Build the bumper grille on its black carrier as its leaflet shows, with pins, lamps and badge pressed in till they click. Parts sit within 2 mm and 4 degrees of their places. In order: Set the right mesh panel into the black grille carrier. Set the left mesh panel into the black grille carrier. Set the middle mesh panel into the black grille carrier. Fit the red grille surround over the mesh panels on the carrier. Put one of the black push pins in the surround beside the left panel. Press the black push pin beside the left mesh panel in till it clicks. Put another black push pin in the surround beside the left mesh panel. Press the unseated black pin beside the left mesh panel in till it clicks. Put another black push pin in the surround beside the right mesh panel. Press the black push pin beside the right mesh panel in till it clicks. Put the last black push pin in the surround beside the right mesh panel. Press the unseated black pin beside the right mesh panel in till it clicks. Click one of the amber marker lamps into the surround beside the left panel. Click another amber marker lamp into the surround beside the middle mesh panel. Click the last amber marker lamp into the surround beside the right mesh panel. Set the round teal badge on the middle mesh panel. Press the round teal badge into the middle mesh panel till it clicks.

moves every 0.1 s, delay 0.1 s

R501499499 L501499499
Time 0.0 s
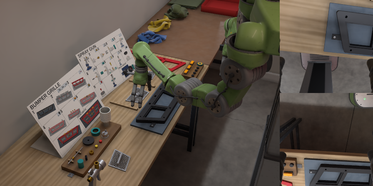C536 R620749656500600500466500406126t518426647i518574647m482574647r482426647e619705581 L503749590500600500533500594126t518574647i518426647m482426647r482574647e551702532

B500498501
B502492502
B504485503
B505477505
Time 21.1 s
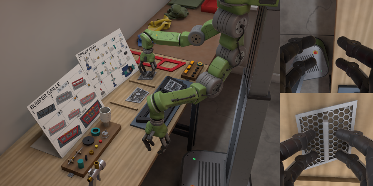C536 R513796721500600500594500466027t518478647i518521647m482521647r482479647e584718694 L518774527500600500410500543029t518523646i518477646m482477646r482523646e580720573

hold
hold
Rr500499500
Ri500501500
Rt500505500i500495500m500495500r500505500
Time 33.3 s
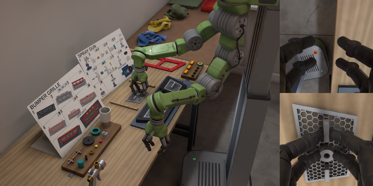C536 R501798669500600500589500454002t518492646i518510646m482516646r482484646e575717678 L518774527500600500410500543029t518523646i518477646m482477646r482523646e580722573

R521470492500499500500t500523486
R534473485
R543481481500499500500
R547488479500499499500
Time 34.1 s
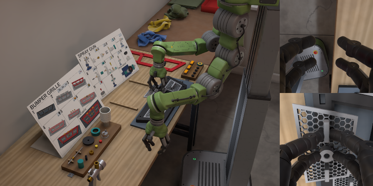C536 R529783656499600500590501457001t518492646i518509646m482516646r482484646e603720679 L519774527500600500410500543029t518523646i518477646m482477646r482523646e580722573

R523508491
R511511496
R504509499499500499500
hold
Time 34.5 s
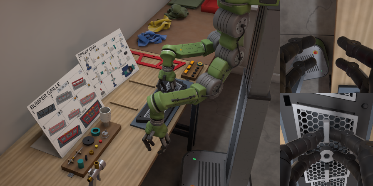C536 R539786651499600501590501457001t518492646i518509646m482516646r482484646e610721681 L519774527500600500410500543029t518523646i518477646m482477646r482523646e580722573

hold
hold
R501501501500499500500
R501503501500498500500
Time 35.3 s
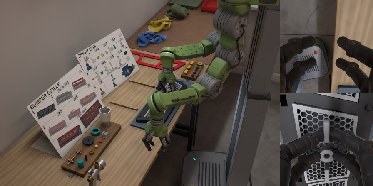C536 R538789651500600500591500459001t518492646i518509646m482516646r482484646e609721681 L518774527500600500410500543029t518523646i518477646m482477646r482523646e580722573

hold
R501499500
hold
R501500500500500499500
R501501500
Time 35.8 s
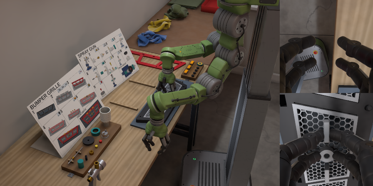C536 R539789651500600500591500459001t518492646i518509646m482516646r482484646e609721681 L519774527500600500410500543029t518523646i518477646m482477646r482523646e580722573

R501503500
R502504501
R501504501
R501504501
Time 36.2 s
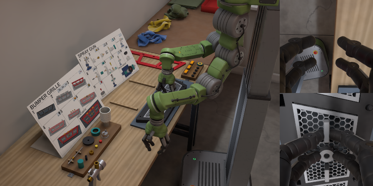C536 R539790651501600500591499459001t518492646i518509646m482516646r482484646e609722681 L518774527500600500410500543029t518523646i518477646m482477646r482523646e580722573

hold
hold
Rt500518491i500473485m500472487r500526488
R501499501t500506497i500490496m500490497r500510497
R501498501t500499500i500501500m500501500r500499500
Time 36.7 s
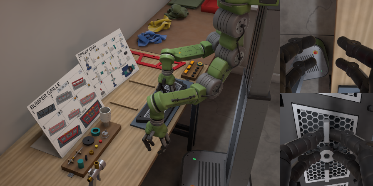C536 R539791651501600500591499459002t518492646i518510646m482516646r482484646e609722681 L518774527500600500410500543029t518523646i518477646m482477646r482523646e580722573

Rt500499500i500501500r500499500
Rt500499500i500501500m500501500r500499500
R502498500t500498499i500502499m500501499r500499499
R502496500t500493500i500507500m500505500r500495500
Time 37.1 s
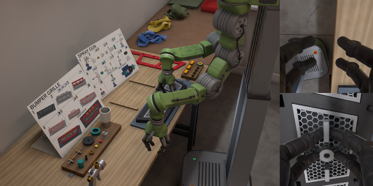C536 R539791651501600500591499459007t518489647i518512647m482519647r482481646e609722681 L518774527500600500410500543029t518523646i518477646m482477646r482523646e580722573

R501493501t500486500i500514500m500512500r500488500
R501489501t500483500i500517500m500516500r500484500
R500485501t500482500i500518500m500517500r500482500
R500485505500502500500t500486500i500514500m500512500r500487500
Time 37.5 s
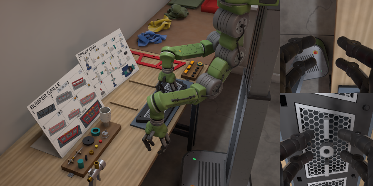C536 R539787651501600500591499459037t518473646i518526646m482532647r482468646e609721681 L519774527500600500410500543029t518523646i518477646m482477646r482523646e580722573

R499486512500505500500m500506500r500494500
R497492527500511500500m500501500r500499500
R494497542500516500500m500498500r500502500e504496503 Le500501500
R493500551500519500500i500501500
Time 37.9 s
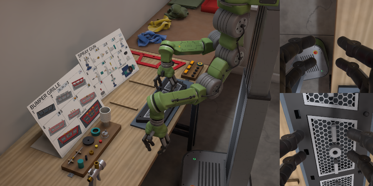C536 R537782659501600500586499448059t518462646i518537646m482540647r482460646e610720682 L519774527500600500410500543029t518523646i518477646m482477646r482523646e580722573

R493500554501521500500
R493500554501521500500
R492500554501521500500
R492500554501521500500
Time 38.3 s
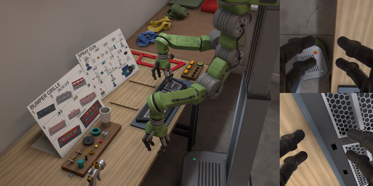C536 R534783682501600499566498425059t518462646i518538646m482538647r482461646e611719683 L518774527500600500410500543029t518523646i518477646m482477646r482523646e580722573

R492500554501521500500
R492499554502521500500
R493500554502521500500
R492500555501521500500
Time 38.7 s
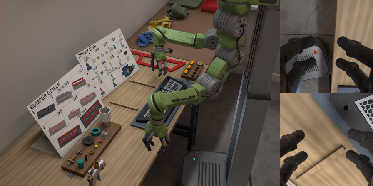C536 R530783706501600499539499408060t518462646i518538646m482538647r482461646e604720685 L518774527500600500410500543029t518523646i518477646m482477646r482523646e580722573

R492500554501521500500
R492500554502521500500
R492501554502521500500
R492501554501521501500
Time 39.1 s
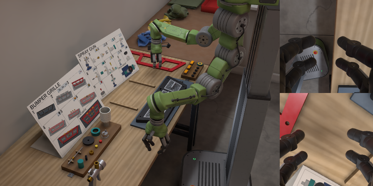C536 R526783729501600499508499400060t518462646i518538646m482538647r482461646e595719692 L518774527500600500410500543029t518523646i518477646m482477646r482523646e580722573

R492502554501521501500
R492504553501521500500
R492506552501521500500
R493510549501519501500
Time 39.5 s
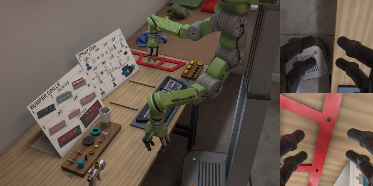C536 R523785752501600499477499403060t518462646i518538646m482538647r482461646e584716705 L519774527500600500410500543029t518523646i518477646m482477646r482523646e580722573

R494513542501516501500
R496516526501511500500
R499516512
R500510503502501501500
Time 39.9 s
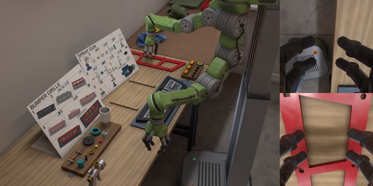C536 R520792768501600498457499410060t518462646i518538646m482538647r482461646e575711717 L518774527500600500410500543029t518523646i518477646m482477646r482523646e580722573

hold
hold
hold
hold
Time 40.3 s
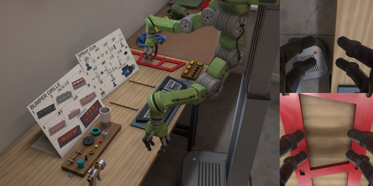C536 R520793768500600500457500410060t518462646i518538646m482538647r482461646e575711718 L519774527500600500410500543029t518523646i518477646m482477646r482523646e580722573

hold
R500500499
hold
hold
hold
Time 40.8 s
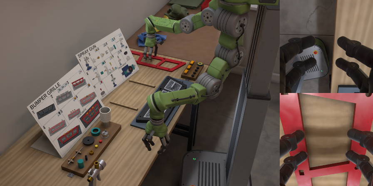C536 R520793768500600500457500410060t518462646i518538646m482538647r482461646e575711718 L518774527500600500410500543029t518523646i518477646m482477646r482523646e580722573

Rt500497501i500504501m500504501r500497501
Rt500480501i500520501m500520501r500481501
Rt500459495i500543495m500543495r500457495
Rt500448484i500550486m500550486r500450486
Rt500460481i500544481m500544481r500456481
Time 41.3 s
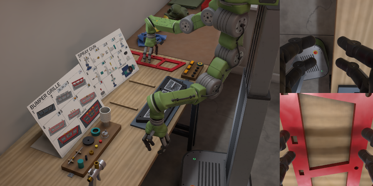C536 R520793768500600500457500410121t518431645i518568646m482568646r482432646e575711718 L519774527500600500410500543029t518523646i518477646m482477646r482523646e580722573

Rt500478486i500526485
Rt500491493
Rm500503497
Rt500499498
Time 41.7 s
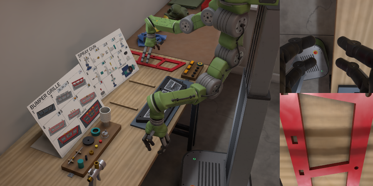C536 R520793768500600500457500410126t518400629i518601630m482602630r482399630e575711718 L519774527500600500410500543029t518523646i518477646m482477646r482523646e580722573

hold
R500504499t500505503i500494503m500495503r500506503
R500511499
R500515499t500505504i500495503m500495503
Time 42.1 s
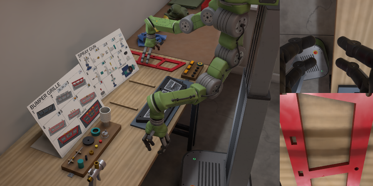C536 R520795768500600500457500410126t518402629i518599631m482599631r482401631e575711718 L519774527500600500410500543029t518523646i518477646m482477646r482523646e580722573

R500515499t500504504i500495502m500495502r500505503
R501510499500500501500t500504504m500495503
Rt500502502i500495504m500496503r500506504
Rt500509505i500486508m500486508r500516508
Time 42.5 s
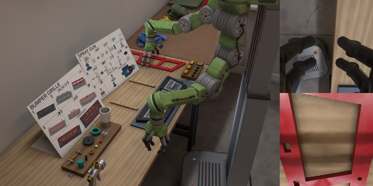C536 R519801767500600500457500410126t518407634i518591635m482593634r482407634e573711719 L518774527500600500410500543029t518523646i518477646m482477646r482523646e580722573

R501499500t500501501i500501500m500499500r500500499
Ri500504497r500496497
Rm500506496
Rt500505503i500496503m500497503r500502502
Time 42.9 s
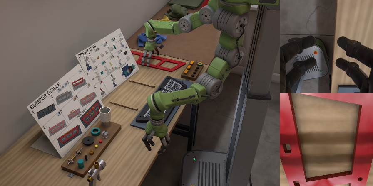C536 R520801768500600500457500410126t518409636i518590636m482590636r482410636e573711719 L519774527500600500410500543029t518523646i518477646m482477646r482523646e580722573

Rt500506504i500495503m500496503
Rt500505504i500495504m500495504
Rt500503503i500496503m500495504r500503503
Rt500504503i500496503m500495504r500503503
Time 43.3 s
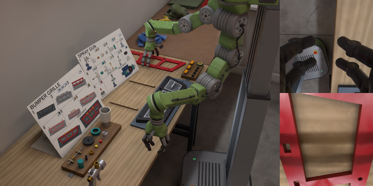C536 R519801768500600500457500410126t518414640i518586639m482586639r482413638e573711719 L519774527500600500410500543029t518523646i518477646m482477646r482523646e580722573

Rt500505503i500495503m500494504r500504503
Rt500505503i500495503m500493504r500506504
Ri500496503m500493504r500506504
Rt500501500i500496502m500497501r500506503
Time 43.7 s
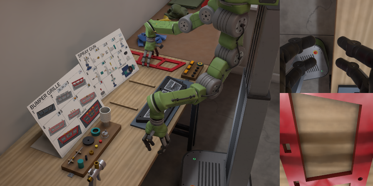C536 R519801768500600500457500410126t518419643i518581643m482580644r482418642e573711719 L519774527500600500410500543029t518523646i518477646m482477646r482523646e580722573

Rt500498499i500495503m500499501r500507504
Rt500503501i500493503m500490504r500508503
Rt500515505i500476507m500473508r500525507
Rt500526507i500460508m500456508r500542508
Rt500529507i500454507m500451507r500548508
R501499499t500528507i500454507m500451507r500548508
R501496500
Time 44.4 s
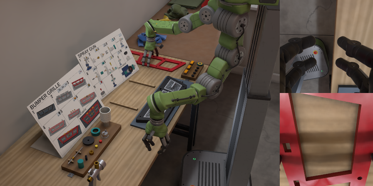C536 R519800768500600500457499410126t518422644i518577644m482577645r482422644e573711719 L519774527500600500410500543029t518523646i518477646m482477646r482523646e580722573

R501490500
R501482500
R501476500
R501471499
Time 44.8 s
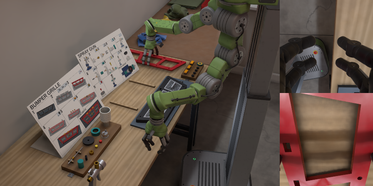C536 R519797768500600500457500410126t518422644i518577645m482577645r482422644e575711718 L518774527500600500410500543029t518523646i518477646m482477646r482523646e580722573

R500471499
R500474499
R500481500
R500490500
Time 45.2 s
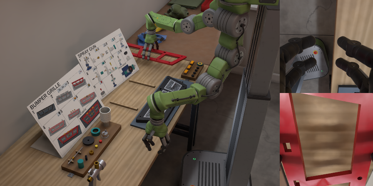C536 R520786767499600500457500410126t518422644i518577645m482577645r482422644e577711716 L519774527500600500410500543029t518523646i518477646m482477646r482523646e580722573

R501497500
hold
hold
hold
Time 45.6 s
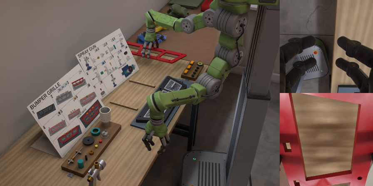C536 R519784768500600500457500410126t518422644i518577645m482577645r482422644e576710716 L518774527500600500410500543029t518523646i518477646m482477646r482523646e580722573

hold
R502497499
hold
R501498499
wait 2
Rt500527506r500549507 B500501500
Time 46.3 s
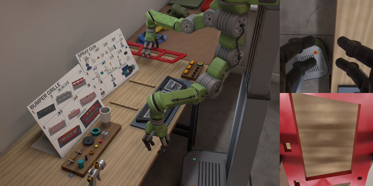C536 R520783767500600500457500410126t518422644i518577645m482577645r482422644e577710716 L519774527500600500410500543029t518523646i518477646m482477646r482523646e580722573

B498507496
B495517488
B491529480
B488541473
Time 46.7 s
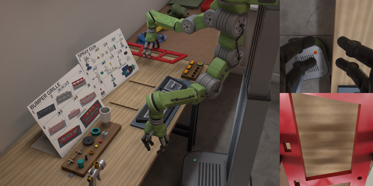C536 R522784767500600499456499410126t518422644i518577645m482577645r482422644e578710713 L517773527500600499410500544029t518523646i518477646m482477646r482523646e579722570

B485550467
B484556463
R501497498 B483558461
B484558461
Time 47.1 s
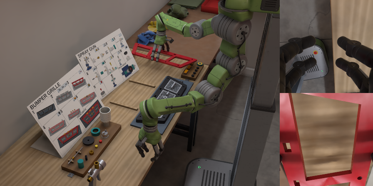C536 R535783755500600500449499414126t518422644i518577645m482577645r482422644e589711696 L511774517500600500414500551029t518523646i518477646m482477646r482523646e576722553

B485555463
B486550467
B488541472
B491531479
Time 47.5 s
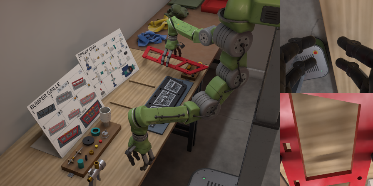C536 R554783737500600500438500421126t518422644i518577645m482577645r482422644e598710675 L499774503500600500421500562029t518523646i518477646m482477646r482523646e569722534

B494519487
B497508495
hold
hold
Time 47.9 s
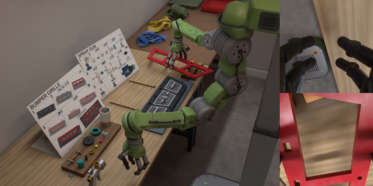C536 R560783730500600500435500424126t518422644i518577645m482577645r482422644e601710666 L495774498500600500424500565029t518523646i518477646m482477646r482523646e566722527

hold
hold
hold
R498492487501494500500
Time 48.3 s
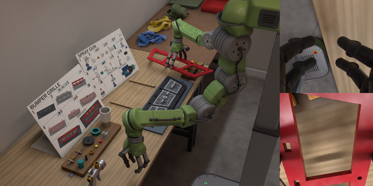C536 R560784732500600499435499424126t518422644i518577645m482577645r482422644e601711666 L495774500500600499424500565029t518523646i518477646m482477646r482523646e566722527

R495489478500487500500
R493491471500482500500
R491493466500479500500
R491495462500477500500
